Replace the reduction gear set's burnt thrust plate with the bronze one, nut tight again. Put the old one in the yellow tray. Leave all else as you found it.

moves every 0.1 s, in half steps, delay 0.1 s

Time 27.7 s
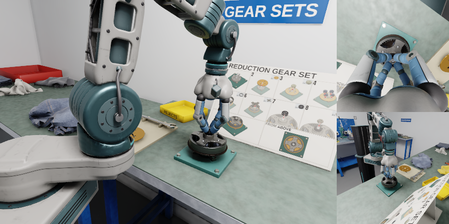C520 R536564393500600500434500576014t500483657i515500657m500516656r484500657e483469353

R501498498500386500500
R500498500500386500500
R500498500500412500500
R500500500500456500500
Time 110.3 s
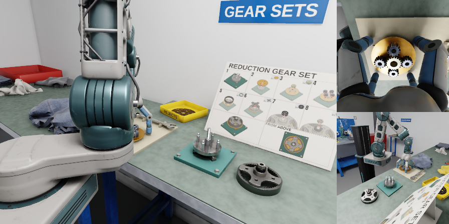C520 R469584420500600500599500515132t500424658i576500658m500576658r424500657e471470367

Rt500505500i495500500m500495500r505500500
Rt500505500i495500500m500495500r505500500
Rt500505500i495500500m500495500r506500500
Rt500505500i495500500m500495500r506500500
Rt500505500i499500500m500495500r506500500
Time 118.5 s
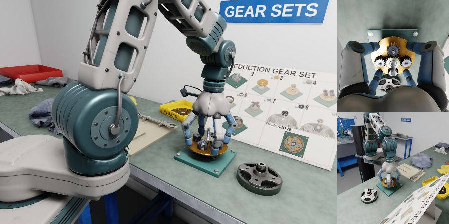C520 R536576392500600500599500516097t500442657i559500658m500558658r443500657e491473350

Rt500482500i517500500m500517500r482500500
Rt500479500i520500500m500521500r478500500
Rt500480499i522500498m500523498r476500498
Rt500493500i509500499m500511499r489500499
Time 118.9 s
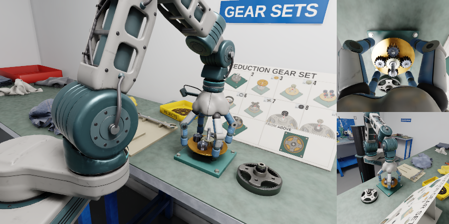C520 R536576393500600500599500516129t500425658i573500658m500573658r427500658e491473350

R501500498t500499500i502500500m500502500r498500500
Rt500503500m500498500
Rt500502500r502500500
Ri499500500
hold
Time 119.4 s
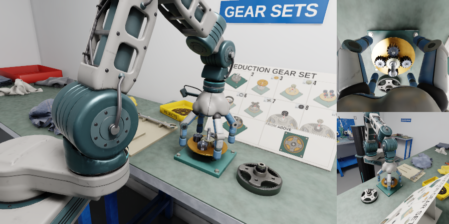C520 R536576392500600500599500516137t500422658i578500658m500578658r422500657e491473350

hold
R500480500
R500458500
R503432497
R511418490t500504500i496500500m500496500r504500500
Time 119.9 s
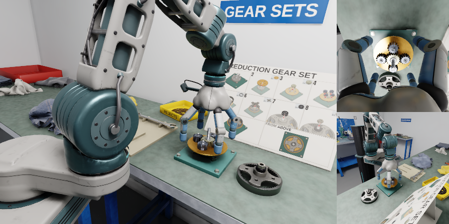C520 R536570392500600500599500516137t500422658i578500658m500578657r422500657e490472349

R533430471t500505501i492500501m500491501r509500501
R554456452t500503500i497500500m500496500r504500500
R572482436t500506500i490500501m500490501r510500501
R582500427t500499500i501500500m500501500r499500500
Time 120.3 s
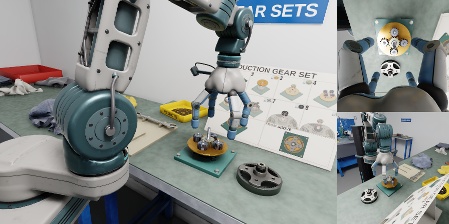C520 R544557385500600500599500516126t500427658i572500658m500572658r428500658e488471344

R584508423t500499500r498500500
R581516426i504500499
R568534440e547526483
R552552455
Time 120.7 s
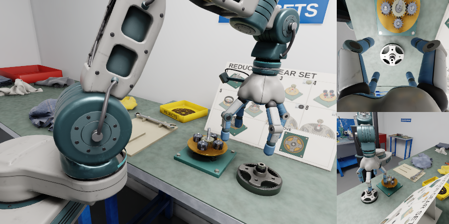C520 R561560369499600500599501516127t500426658i573500658m500572658r428500658e497474341

R529556474
R511548490499502497500
R500528500
hold
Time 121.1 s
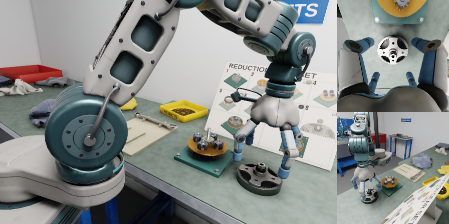C520 R567571365500600500599500516127t500426658i573500658m500573658r427500658e504479340

hold
hold
R500514500
R500528500
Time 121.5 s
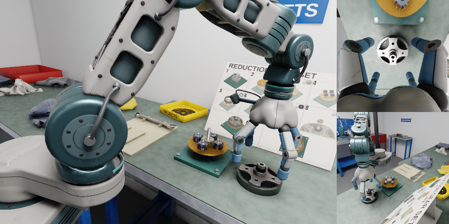C520 R567571365500600500599500516127t500426658i573500658m500573658r427500658e504479340

R500544500
R500552500
R500548500
R500538500
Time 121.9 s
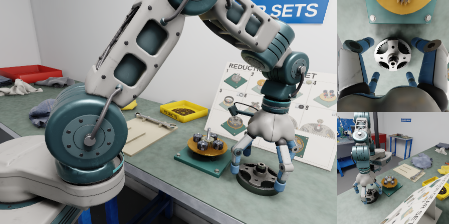C520 R567581365500600500599500516127t500426658i573500658m500573658r427500658e507481341

R499528502
R499522502
hold
hold
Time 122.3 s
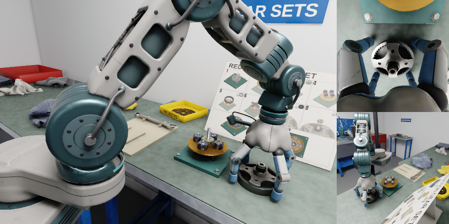C520 R567586365500600500599500516127t500426658i573500658m500573658r427500658e510483343

hold
Rt500504500i495500500m500497500r504500500
hold
Ri495500500
Rt500504500i495500500m500497500r504500500
Ri495500500m500497500r504500500
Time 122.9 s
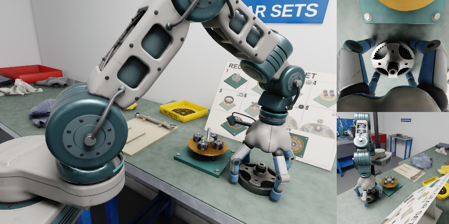C520 R567586365500600500599500516120t500431658i568500657m500570658r431500658e510483343

Rt500504500i495500500m500496500r504500500
Rt500504500i495500500r504500500
Rt500504500i499500500m500496500r504500500
Rt500499500m500496500r499500500
Rr499500500
Rt500503500i494500500m500496500r505500500
Rt500513499i481500499m500482499r519500499
Rt500521498i468500496m500470496r532500496
Rt500523497i465500494m500466494r535500494
Rm500467495r534500495
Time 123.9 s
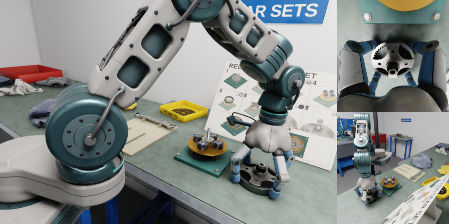C520 R567587365500600500599500516108t500437657i563500657m500563658r436500658e510483343

R501500498
Rt500521498m500467495
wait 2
R500488500
R500472500
R500450500
R497430501
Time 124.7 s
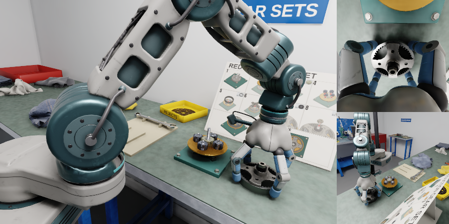C520 R567585365500600500599500516108t500437657i563500657m500563658r436500658e509482342

R499412502
R496404505
R485410513e471482492
R471424526
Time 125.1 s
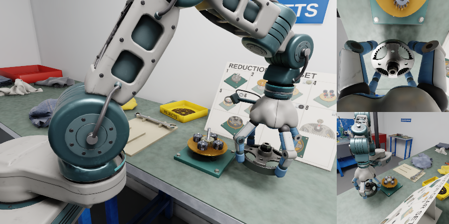C520 R567568365500600500599500516108t500437657i563500657m500563658r436500658e503478341

R454444541
R438464556
R430482565
R425492565
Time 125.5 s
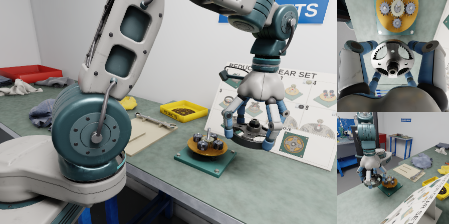C520 R558557373501600500599499516108t500437657i563500657m500563658r436500658e495474341

R424496567
R428500564
R442512553
R458524536
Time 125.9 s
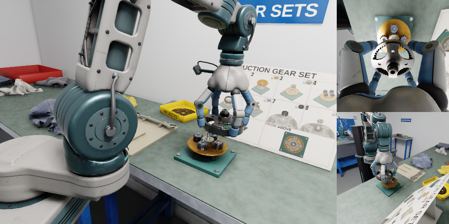C520 R542557387501600499599499516108t500437657i563500657m500563658r436500658e487471345

R479528519
R490526507
R497514501502498501500
Ri466501494r534501495
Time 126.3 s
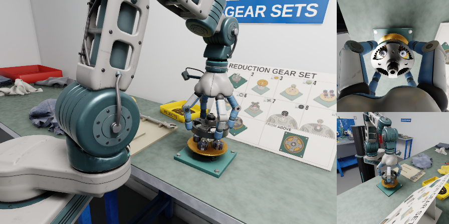C520 R536563392501600499599500516108t500437657i563500657m500563658r436500658e487471347

R500496500i466501494r534501495
Ri466501494r534501495
Ri466501494r534501495
Ri466501494r534501495
R500496500500502500500i466501494r534502495
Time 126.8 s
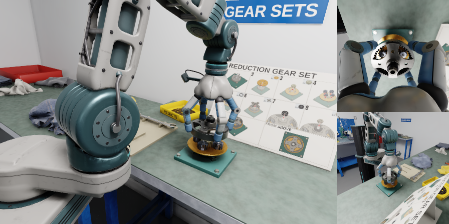C520 R536564393500600500599500516108t500437657i563500657m500563658r436500658e487471347

R500500500i466502494r534502495
R499504502i466502494r534502495
R498506499i466502494r534502495
R498506499i466502494r534502495
